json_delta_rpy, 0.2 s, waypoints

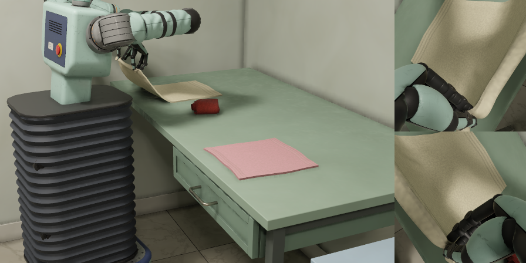R 295 94 953, -30 -2 -96, 95 7 -30, 3, tips 13 30 104, 18 44 104, 4 47 105. L 324 300 953, -27 12 -96, -87 39 30, 0, tips 11 -30 105, 16 -42 105, 3 -42 105. Base. Camera -652 -1872 1445, 50 80 -33, 85 -53 0

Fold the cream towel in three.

{"right": {"position": {"x": 0.2, "y": -0.3, "z": -1.3}, "rotation": {"roll": 0.1, "pitch": -0.3, "yaw": 0.0}, "grip": 0.00, "thumb": {"thumb_x": 1.4, "thumb_y": 16.0, "thumb_z": -6.1}, "index": {"index_x": -1.1, "index_y": -8.3, "index_z": -3.5}, "middle": {"middle_x": 0.1, "middle_y": -4.4, "middle_z": -2.1}}, "left": {"position": {"x": 1.0, "y": -0.2, "z": -0.8}, "rotation": {"roll": -0.1, "pitch": -0.2, "yaw": -0.1}, "thumb": {"thumb_x": 3.4, "thumb_y": -20.8, "thumb_z": -8.1}, "index": {"index_x": 0.8, "index_y": 12.8, "index_z": -5.3}, "middle": {"middle_x": 1.0, "middle_y": 4.7, "middle_z": -3.0}}, "base": {"forward": 0.0, "left": 0.1, "turn_left": 0.0}}
